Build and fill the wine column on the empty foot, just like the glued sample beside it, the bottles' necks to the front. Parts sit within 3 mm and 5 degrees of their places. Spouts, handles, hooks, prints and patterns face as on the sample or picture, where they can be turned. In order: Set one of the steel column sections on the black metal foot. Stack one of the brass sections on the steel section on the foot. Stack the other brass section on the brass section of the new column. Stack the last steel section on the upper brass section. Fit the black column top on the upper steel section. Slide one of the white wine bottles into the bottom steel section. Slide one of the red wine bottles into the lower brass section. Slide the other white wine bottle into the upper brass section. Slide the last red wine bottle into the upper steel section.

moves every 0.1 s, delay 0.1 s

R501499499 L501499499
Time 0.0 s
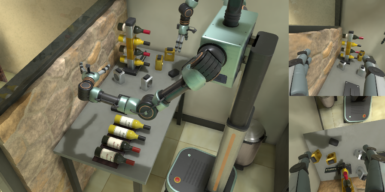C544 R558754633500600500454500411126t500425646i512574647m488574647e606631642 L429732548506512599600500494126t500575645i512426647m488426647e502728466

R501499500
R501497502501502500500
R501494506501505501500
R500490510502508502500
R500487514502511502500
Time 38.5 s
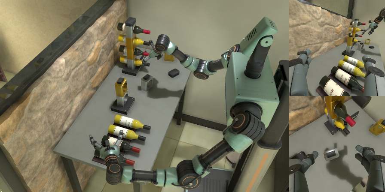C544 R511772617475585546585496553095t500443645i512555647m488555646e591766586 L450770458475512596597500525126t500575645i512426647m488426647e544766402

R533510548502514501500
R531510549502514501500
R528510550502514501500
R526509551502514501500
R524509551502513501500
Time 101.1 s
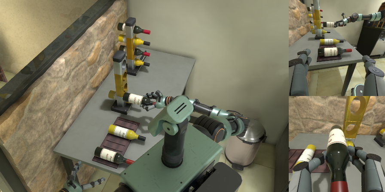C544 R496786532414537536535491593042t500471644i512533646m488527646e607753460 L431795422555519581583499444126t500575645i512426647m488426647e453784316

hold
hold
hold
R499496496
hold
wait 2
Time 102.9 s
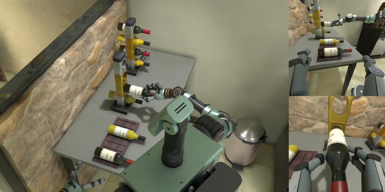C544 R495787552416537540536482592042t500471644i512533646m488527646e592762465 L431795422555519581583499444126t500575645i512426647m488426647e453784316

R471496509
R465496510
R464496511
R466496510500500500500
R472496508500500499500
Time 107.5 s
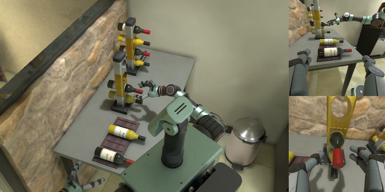C544 R492784552416537539535482592065t500459646i512541647m488540646e593761466 L432795422555519581583499444126t500575645i512426647m488426647e453784316

R526499465498493500500
R513505458498493500500
R500509454498493500500
R489513451498493500500
R481515449498493500500
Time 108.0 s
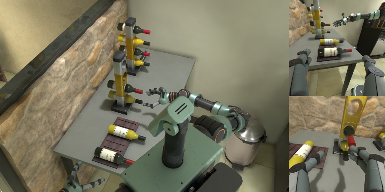C544 R500786532412539528524485596065t500459646i512541647m488540646e609749462 L432795422555519581583499444126t500575645i512426647m488426647e453784316

R476517450498493500500
R474519450498493499500
R475520454498493499500
R479521460498494499500
R485520471499495500500
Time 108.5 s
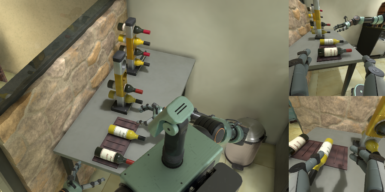C544 R488796508410540516513489599065t500459646i512541647m488540646e603766449 L431795422555519581583499444126t500575645i512426647m488426647e453784316

R492516483499496500500
R497510492
hold
hold
hold
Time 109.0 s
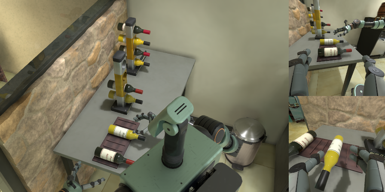C544 R485803501409540512508490599065t500459646i512540647m488540646e599771444 L431795422555519581583499444126t500575645i512426647m488426647e453784316

hold
B500501499
B499509489
B498523471
B498538453
B498545446
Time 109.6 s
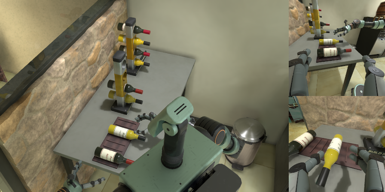C544 R489803500410540516514490599065t500459646i512540647m488540646e600771433 L432795424560520578580499439126t500575645i512426647m488426647e444784315

B498541451
B499530464
B501514483
B506510491
B515519488
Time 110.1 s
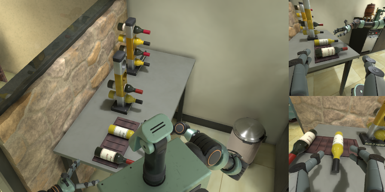C544 R494802492413540528526489596065t500459646i512540647m488540646e597771416 L427795423569519570571499430126t500575645i512426647m488426647e430785316

B524533479
B530543473
B530544472
B526539476
B517526483
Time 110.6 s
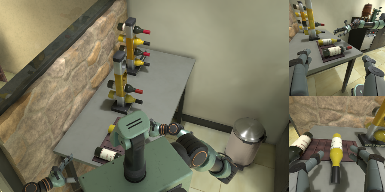C544 R483802494415541535533490594065t500459646i512540647m488540646e579771409 L411795431574519564565498424126t500575645i512426647m488426647e404784324

hold
hold
hold
hold
hold
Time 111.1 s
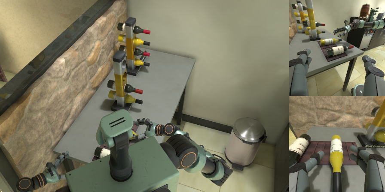C544 R484802494416540536536490593065t500459646i512540647m488540646e577771408 L411794433576519562564499423126t500575645i512426647m488426647e401784325

hold
hold
hold
hold
hold
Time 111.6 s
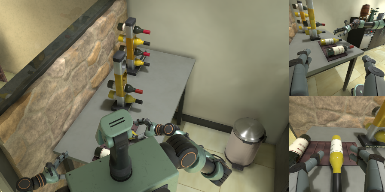C544 R483802494416540536535490593065t500459646i512540647m488540646e577771408 L409795433576519562564499423126t500575645i512426647m488426647e400784325

R500500499
R501503499
R502506498
R501508498
R499507499
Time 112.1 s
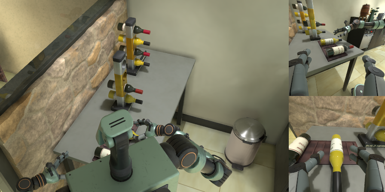C544 R483804494416540536535490593065t500459646i512540647m488540646e576772407 L409795433576519562564499423126t500575645i512426647m488426647e400784325

R498504500
hold
hold
hold
hold
hold
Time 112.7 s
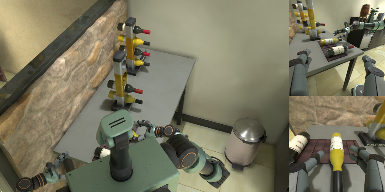C544 R483806494416540536535490593065t500459646i512540647m488540646e575773407 L409795433576519562564499423126t500575645i512426647m488426647e400784325

hold
R497507502500501499500
R492516504
R487524507
R484527507t500504500i500496500m500496500
R486524506t500505500i500495500m500495500
R489518503t500505500i500495500m500495500
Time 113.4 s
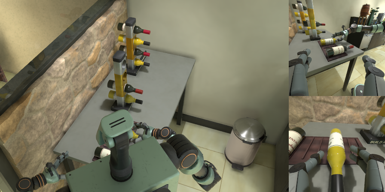C544 R477817497417541537536490593061t500460646i512539647m488538646e561781406 L409795433576519562564499423126t500575645i512426647m488426647e400784325

R495508501t500505500i500495500m500495500
Rt500505500i500495500m500495500
R501499499t500505500i500495500m500495500
Rt500506500i500499500m500495500
Rt500501500m500495500
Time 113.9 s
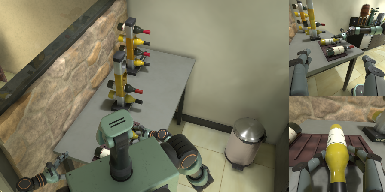C544 R475820498417541537536490593048t500467646i512533647m488531647e559782406 L409795433576519562564499423126t500575645i512426647m488426647e400784325

Rm500495500
Rm500495500
Rt500514496i500490498m500492498
Rt500528490i500480495m500483495
Rt500537484i500473492m500476491
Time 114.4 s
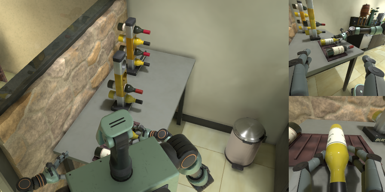C544 R475820498417541537536490593044t500469645i512533647m488527647e559782406 L409795433576519562564499423126t500575645i512426647m488426647e400784325

R500497500t500534485m500476491
R500489500t500534486i500472492m500475491
R501479501
R502470502
R504463506
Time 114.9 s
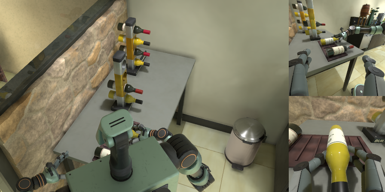C544 R475816499417542537536490593041t500471645i512533646m488527646e561780407 L409795433576519562564499423126t500575645i512426647m488426647e400784325

R510456512
R514451519501500502500
R517450524
R518452526502500502500
R519452526502500502500
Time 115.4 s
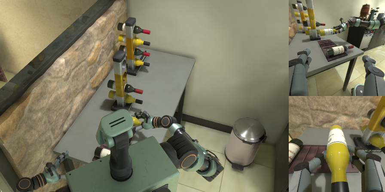C544 R482795508417542537536490593041t500471645i512533646m488527646e573769420 L409795433576519562564499423126t500575645i512426647m488426647e400784325

R519452526
R518454526501500502500
R519454529
R520456532501501502500
R520460533501501502500
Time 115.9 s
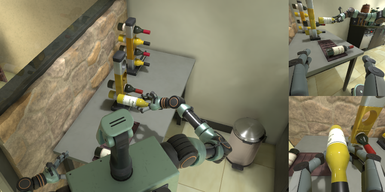C544 R491772523416540537536489593041t500471645i512533646m488527646e579756433 L409795433576519562564499423126t500575645i512426647m488426647e400784325

R515473524
R507487512
R501495502
hold
hold
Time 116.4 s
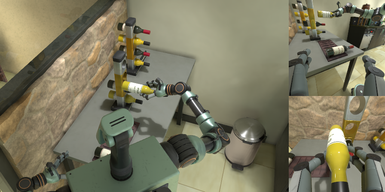C544 R496764532416539538537490592041t500471645i512533646m488527646e577754438 L410795433576519562564499423126t500575645i512426647m488426647e400784325

R500497497501500502500
hold
hold
hold
hold
hold
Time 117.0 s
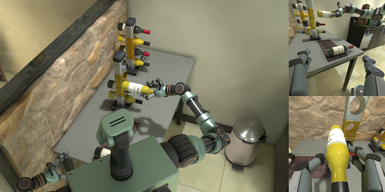C544 R496764532416538538537490592041t500471645i512533646m488527646e578754437 L409795433576519562564499423126t500575645i512426647m488426647e400784325

R499495498
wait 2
R500497497
hold
R500497499501500501500
R502497507502500501500
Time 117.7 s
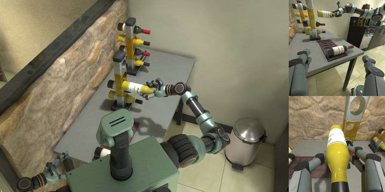C544 R496764532416538538537490592041t500471645i512533646m488527646e577754437 L410795433576519562564499423126t500575645i512426647m488426647e400784325

R505497517503500501500
R509498528504501500500
R510498534505501499500
R507499531505501499500
R501498524504501500500
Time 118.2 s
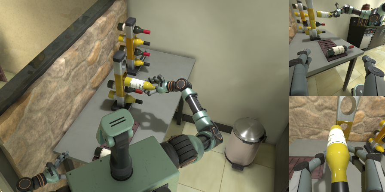C544 R500764545417538540537484592041t500471645i512533646m488527646e566755445 L410795433576519562564499423126t500575645i512426647m488426647e400784325

R494497514
R488495508
R485495504
R484496504
R478496506
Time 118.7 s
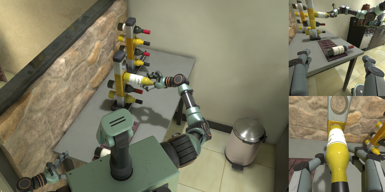C544 R495765552417537542538482591041t500471645i512533646m488527646e557756450 L410795433576519562564499423126t500575645i512426647m488426647e400784325

R470497509501500501500
R465496511
R463496511
R466497510500500500500
R472498509500500499500
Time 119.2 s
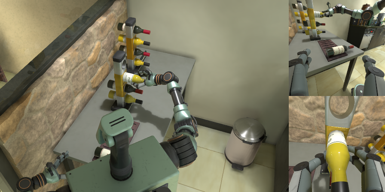C544 R479765558417537541537482591041t500471645i512533646m488527646e541755456 L409795433576519562564499423126t500575645i512426647m488426647e400784325

R483497505500500498500t500532487i500471491m500474491
R492499501500500497500t500525491i500478494m500480493
Rt500509498i500492499m500493499
Rt500499500i500501500m500501500
Rt500498500i500502500m500502500
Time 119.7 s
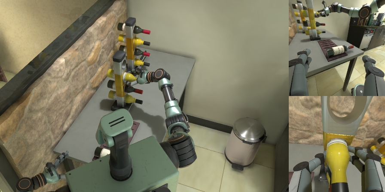C544 R473765560418540541536481591043t500470645i512533647m488527646e535753458 L409795433576519562564499423126t500575645i512426647m488426647e400784325

Rt500498500i500503500m500503500
Rt500497500i500504500m500504500
Rt500491500i500508500m500512500
Rt500491500i500506500m500510500
Ri500502500
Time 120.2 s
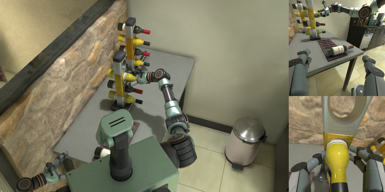C544 R473765560418540541536481591061t500462645i512541647m488537647e535753458 L409795433576519562564499423126t500575645i512426647m488426647e400784325

hold
Rt500499500
hold
R501499498
R505500496
R509501495
R509502495500500501500
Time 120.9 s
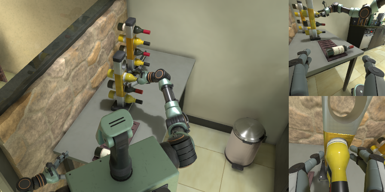C544 R474766560418541541537481591064t500459645i512540647m488540647e537754458 L409795433576519562564499423126t500575645i512426647m488426647e400784325

R506502497501500503500
R502503498
R498502500501500502500
R494500501
R493498501
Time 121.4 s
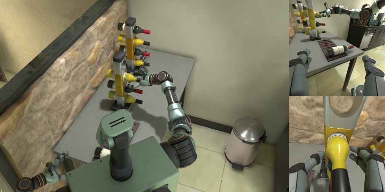C544 R476767559417537542537481591064t500459645i512540647m488540647e538755457 L409795433576519562564499423126t500575645i512426647m488426647e400784325

R493498501
R494499501
hold
hold
hold
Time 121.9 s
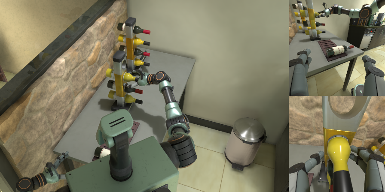C544 R473767560417537541537481591064t500459645i512540647m488540647e536754458 L409795433576519562564499423126t500575645i512426647m488426647e400784325

hold
hold
hold
R501499499
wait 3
R509495495
R520492492
R533489487
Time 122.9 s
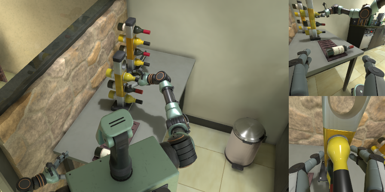C544 R475766559417537542537481591064t500459645i512540647m488540647e540755457 L409795433576519562564499423126t500575645i512426647m488426647e400784325

R540487483
R544487479
R543490477499500501500
R538496471
R530501466499500500500
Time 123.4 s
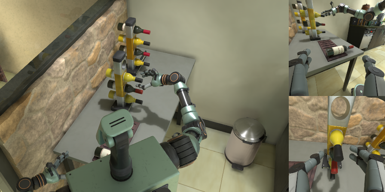C544 R496761550417537542538482591064t500459645i512540647m488540647e563755448 L409795433576519562564499423126t500575645i512426647m488426647e400784325

R518506459499499500500
R507510455
R495516451499499500500
R487520449
R482521449498499500500
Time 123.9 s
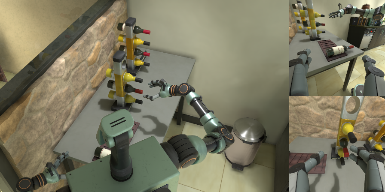C544 R501767528417538541537483591064t500459645i512540647m488540647e586748432 L410795433576519562564499423126t500575645i512426647m488426647e400784325

R481521450
R480521450
R480521451499500500500
R481521451
R480521451499499500500
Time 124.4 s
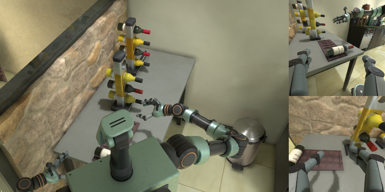C544 R491779503417539540537485592064t500459645i512540647m488540647e594745422 L409795433576519562564499423126t500575645i512426647m488426647e400784325

R480521451499499500500
R480521451498499500500
R480521451
R480521452
R480522452499499500500
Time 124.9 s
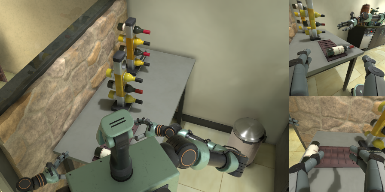C544 R481790478417539539537487592064t500459645i512540647m488540647e588762401 L409795433576519562564499423126t500575645i512426647m488426647e400784325

R480523453
R478526456498499499500
R477527461
R482522473
R489514486
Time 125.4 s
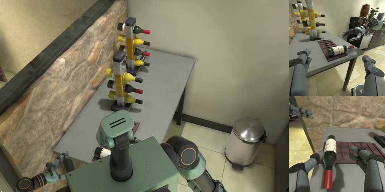C544 R470803456417541538536489593064t500459645i512540647m488540647e564777369 L409795433576519562564499423126t500575645i512426647m488426647e400784325

R496506496
hold
hold
hold
hold
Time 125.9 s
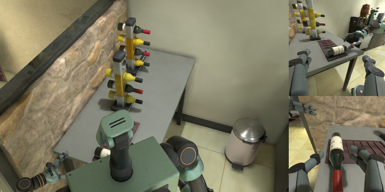C544 R468806455417541537536489593064t500459645i512540647m488540647e561778367 L409795433576519562564499423126t500575645i512426647m488426647e400784325

hold
hold
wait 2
R501500500
hold
hold
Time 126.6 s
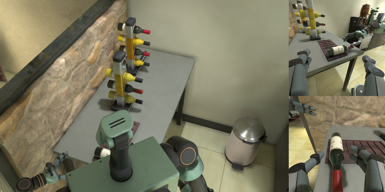C544 R468806455417541537536489593064t500459645i512540647m488540647e562778368 L409795433576519562564499423126t500575645i512426647m488426647e400784325

R501499500
hold
R500500500
R496506501500500501500
R492514503
R487523506
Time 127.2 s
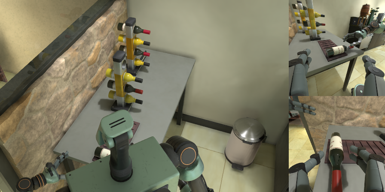C544 R467808455416540537536489593064t500459645i512540647m488540647e558779368 L409795433576519562564499423126t500575645i512426647m488426647e400784325

R485528507499500500500t500503500i500497500m500497500
R486526506t500505500i500495500m500495500
R489519504i500495500
R495510502t500505500i500495500m500495500
R499503500t500505500i500495500m500495500
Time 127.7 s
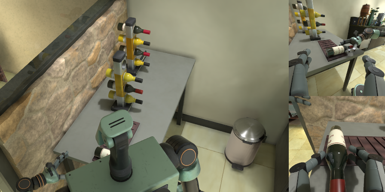C544 R460820459416540537536490593056t500463645i512536647m488536647e547783369 L409795433576519562564499423126t500575645i512426647m488426647e400784325

Ri500495500m500495500
Rt500505500i500495500m500495500
Rt500501500i500499500m500495500
Rt500499500m500495500
Rm500495500
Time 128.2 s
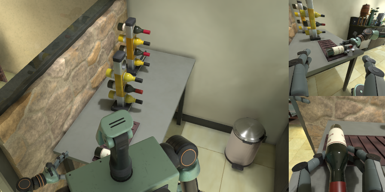C544 R460820459416541537536490593047t500467645i512533647m488529647e547783369 L409795433576519562564499423126t500575645i512426647m488426647e400784325

Rm500495500
Rt500511498i500491498m500492498
Rt500525493i500481495m500483495
R500498499t500535486i500473491m500475490
R500490499i500474492
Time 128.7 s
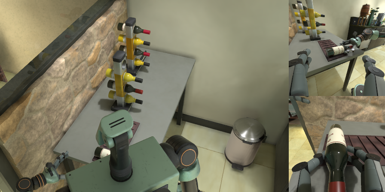C544 R460820459416541536536490593043t500469645i512531646m488525646e547783369 L409795433576519562564499423126t500575645i512426647m488426647e400784325

R501481500t500534486i500472491m500474490
R502472503
R504466508
R510461516501500502500
R514457525
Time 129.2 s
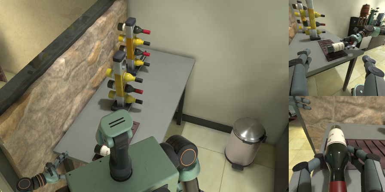C544 R461810461417542536536490593042t500470645i512531646m488525646e553783373 L409795433576519562564499423126t500575645i512426647m488426647e400784325

R517456532
R518458535501500502500
R519460536
R519459536
R519460536
